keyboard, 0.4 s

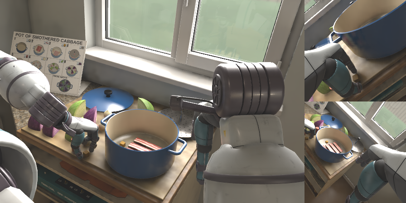R 143 377 462, 0 100 1, 11 -1 99, 119, tips 21 -14 152, 30 130 154, 6 130 154. L -192 638 748, 0 100 1, -59 0 -81, 17, tips 21 -32 153, 23 -84 155, 9 -54 92. Base. Camera 672, 4 48 88, 100 -9 0

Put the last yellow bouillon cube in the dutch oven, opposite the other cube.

L> x14 thumb 0 -11 0 index 2 8 0
